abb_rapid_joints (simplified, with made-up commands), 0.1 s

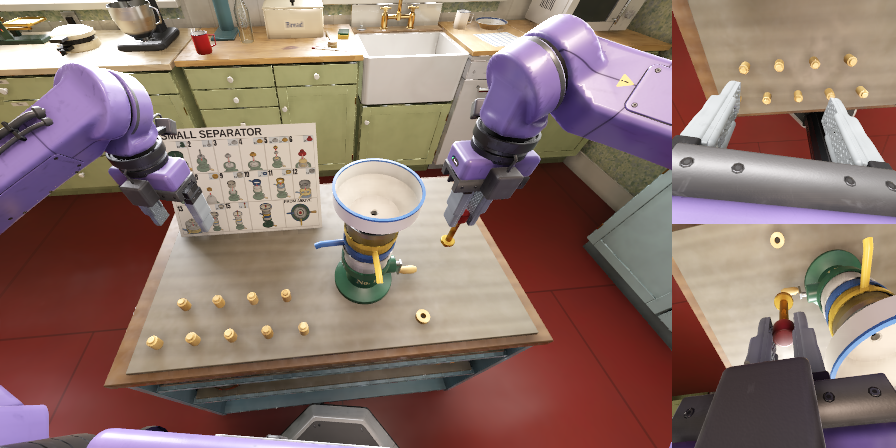R joints 135 49 72 110 83 118 10, 423 -177 330, 0 0 -100, -15 99 1, 20. L joints 98 70 106 115 -21 -142 -83, 427 300 284, 0 0 -100, -11 -99 0, 80. Torso joints 660. Base. Camera 127 5 642, 65 4 -76, 6 -100 0
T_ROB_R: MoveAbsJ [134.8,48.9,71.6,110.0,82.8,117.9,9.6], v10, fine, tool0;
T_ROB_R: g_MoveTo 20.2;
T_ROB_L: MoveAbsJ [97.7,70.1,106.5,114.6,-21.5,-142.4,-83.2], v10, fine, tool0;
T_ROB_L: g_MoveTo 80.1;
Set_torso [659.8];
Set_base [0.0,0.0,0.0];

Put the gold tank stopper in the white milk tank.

T_ROB_R: MoveAbsJ [138.8,40.0,72.8,96.6,83.4,126.5,1.2], v600, fine, tool0;
T_ROB_R: g_MoveTo 0.2;
T_ROB_L: MoveAbsJ [97.7,70.2,106.5,114.6,-21.4,-142.4,-83.2], v10, fine, tool0;
Set_base [-0.1,0.0,0.0];
